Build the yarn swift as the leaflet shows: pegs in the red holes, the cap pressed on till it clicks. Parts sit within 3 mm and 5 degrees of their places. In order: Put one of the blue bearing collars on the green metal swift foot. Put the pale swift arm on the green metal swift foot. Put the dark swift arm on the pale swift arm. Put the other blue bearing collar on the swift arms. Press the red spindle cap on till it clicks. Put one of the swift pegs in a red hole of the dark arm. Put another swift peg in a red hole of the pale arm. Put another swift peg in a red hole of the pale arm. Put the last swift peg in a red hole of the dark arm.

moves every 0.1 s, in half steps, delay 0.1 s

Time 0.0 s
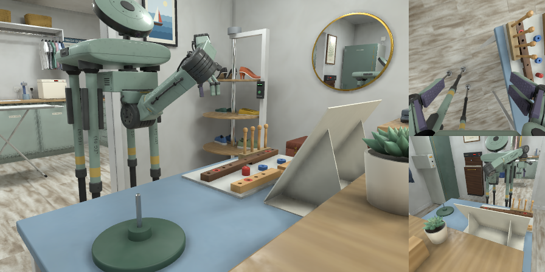C510 R504511574512599496546491412120e495482491

hold
B500498500
B500492500
B501483500
B501475500
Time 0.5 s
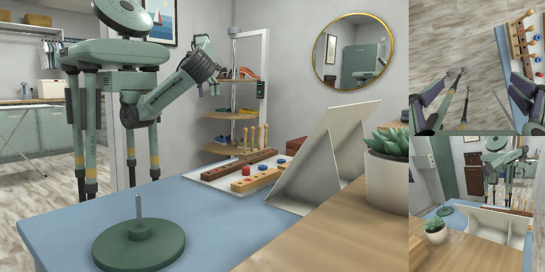C510 R503511573512599496546491412120e494482491

B502469500
B502465500
B502462500
B501463500
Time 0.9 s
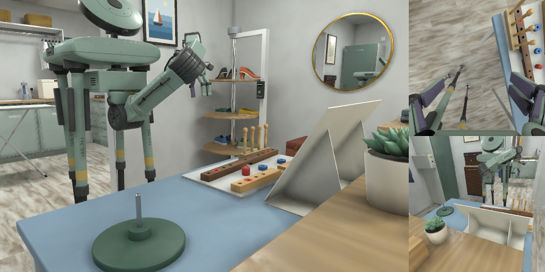C510 R493511563512599496546491412120e485482482

B501465500
B501468500
B502473500
B501480500
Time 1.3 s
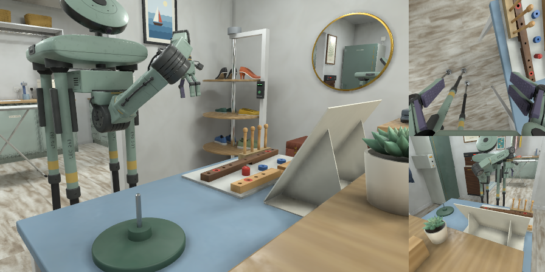C510 R482511552512599497546491412120e473482471

B501488500
hold
hold
R520512484503506495460 B500500500
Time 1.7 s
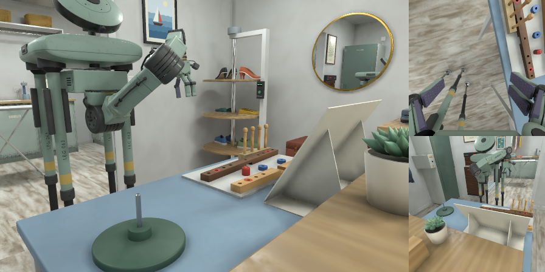C510 R479511549512599497546491412120e469482467

R537522462507512488460
R554530443512516482460
R567534437513518480460e473556427
R569538435512520478460e470560430
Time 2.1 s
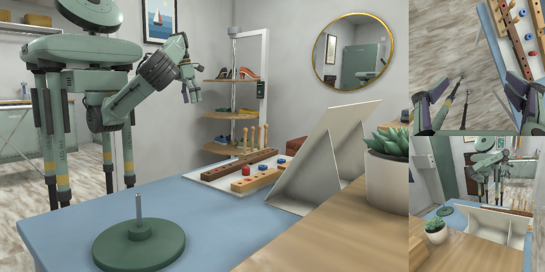C510 R487516541521598501537493407104e466487458

R570538432512520476460e448542427
R570538432509520474465e433522432
R572538430507522475500
R570538432507522475500
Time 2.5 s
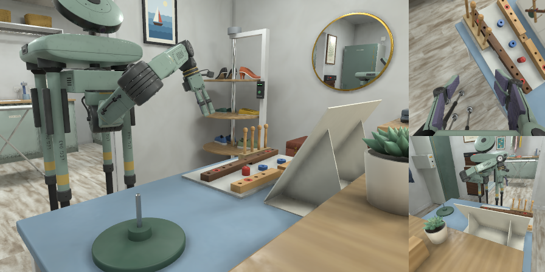C510 R502524526538592504522495403068e456497443

R574538431507522475500
R570538432506520476500
R571540434505520474500
R573544434503520474500e474554474
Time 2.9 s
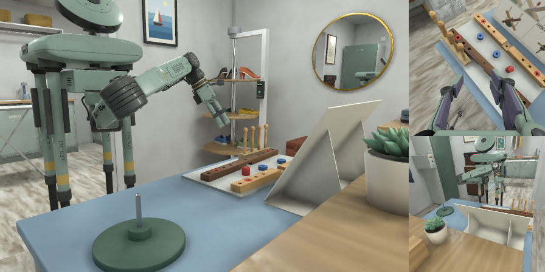C510 R518533511554584501506497400056e447506434

R571544436502520477500
R567544442502518479500
R562544447500516479500
R548544464500510485500
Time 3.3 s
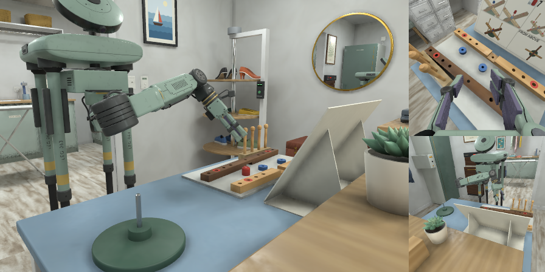C510 R532542498567574494492499400056e442517430

R531540483500506494500
R513524496
hold
hold
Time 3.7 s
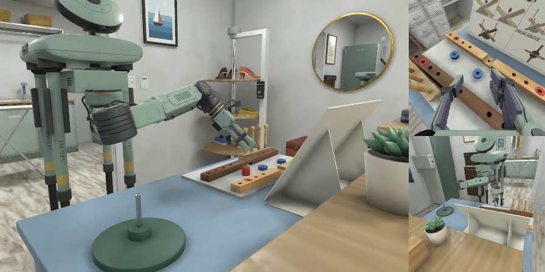C510 R538549494570571491488500401056e441522429

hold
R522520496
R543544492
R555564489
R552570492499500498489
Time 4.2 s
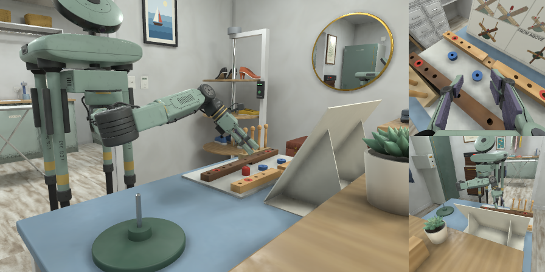C510 R542553493570571491488500401056e443525429

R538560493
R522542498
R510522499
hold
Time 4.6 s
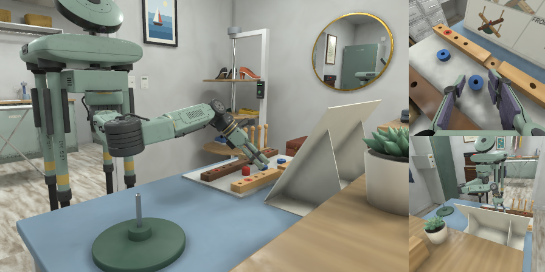C510 R551565492570571491488500401045e447532431

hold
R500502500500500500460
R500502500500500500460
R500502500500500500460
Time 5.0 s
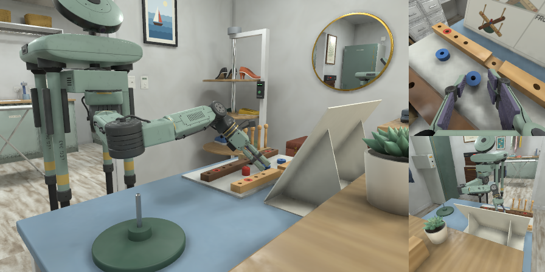C510 R551566492570570491488500401043e447532431

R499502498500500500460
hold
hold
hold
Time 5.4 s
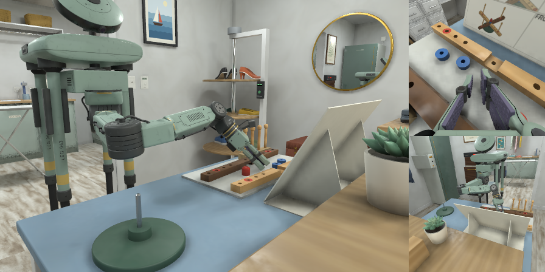C510 R551567492571570492488500401011e446533431

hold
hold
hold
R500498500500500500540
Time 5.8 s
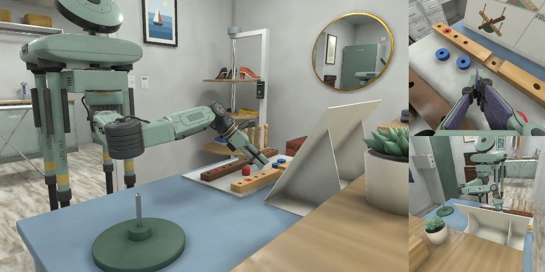C510 R551566492571570492488500401000e446533431

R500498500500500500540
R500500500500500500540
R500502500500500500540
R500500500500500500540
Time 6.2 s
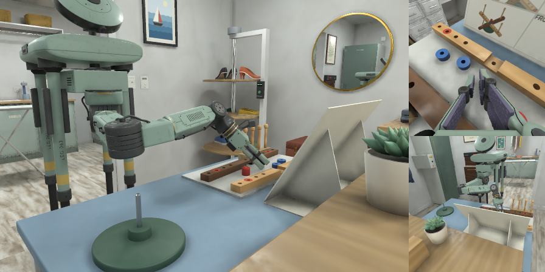C510 R551566492571570492488500401013e446532431

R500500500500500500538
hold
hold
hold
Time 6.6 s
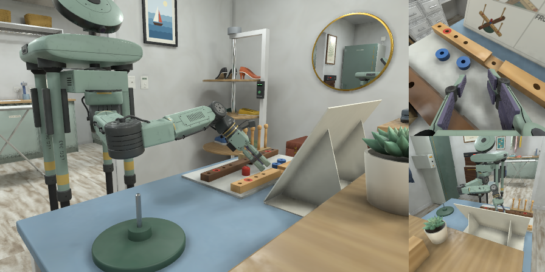C510 R551566492571570492488500401049e446532431

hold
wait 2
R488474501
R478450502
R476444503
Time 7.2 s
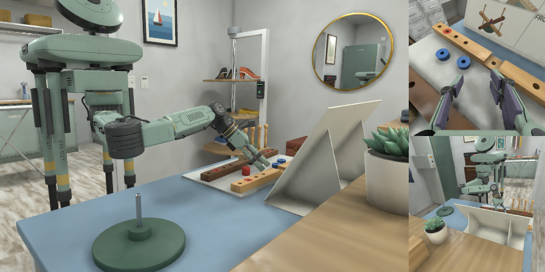C510 R550565492570570492488500401056e446532431

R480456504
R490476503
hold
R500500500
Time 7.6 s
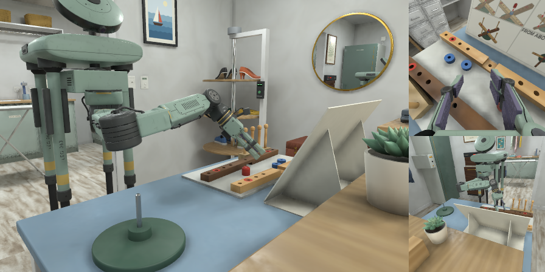C510 R546555492571570492488500401056e444527430

hold
R502500501501502502487
R511494509501508502500
R522490519500516500500
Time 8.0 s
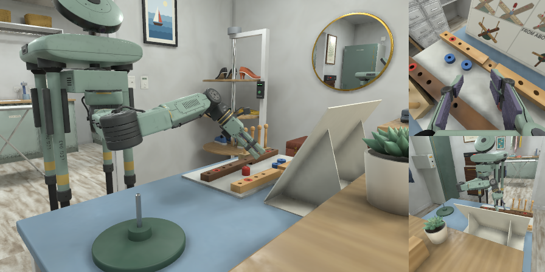C510 R546555493570571491487500401055e445526430

R530488527500524500500
R538490531498528501500
R543496527498528501500
R544504523499528498500
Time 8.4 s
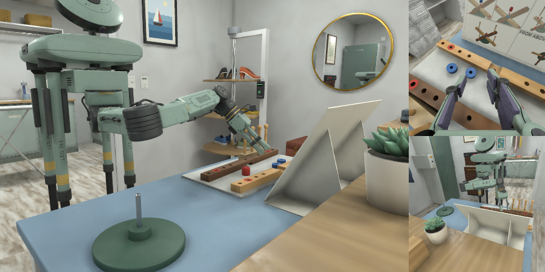C510 R554553498567571478470500405043e457522438

R535512515499522498500
R527514507500514500500
R513508502500506500500
R504502501
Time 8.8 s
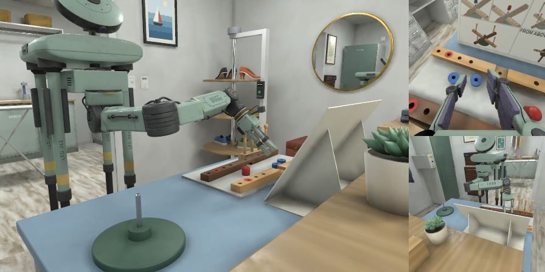C510 R561555501563571469456500410043e468521447

hold
hold
R511528495
R521554492
R522556490
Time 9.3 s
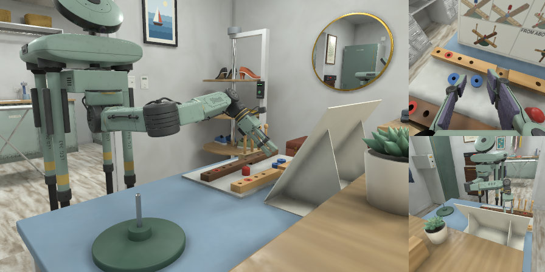C510 R562557500564571469457500410043e469522447

R516540491
R509522495
hold
hold
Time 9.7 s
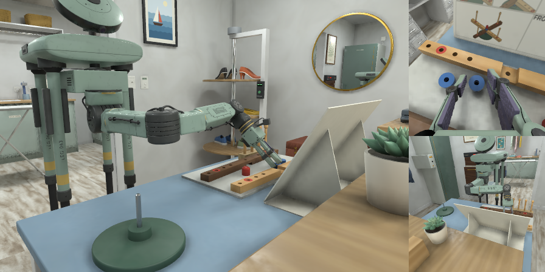C510 R565566499563571469457500410043e469527448

R498500501500500500460
R498500501500500500460
R500500500500500500460
R499500498500500500461
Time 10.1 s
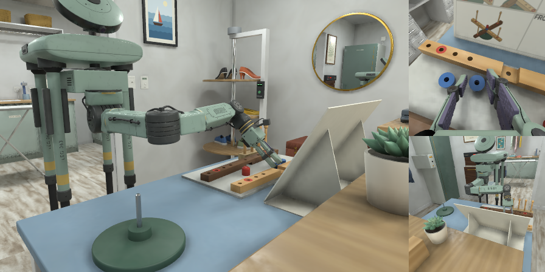C510 R565566499564571469457500410036e469527448

hold
R500500500
hold
hold
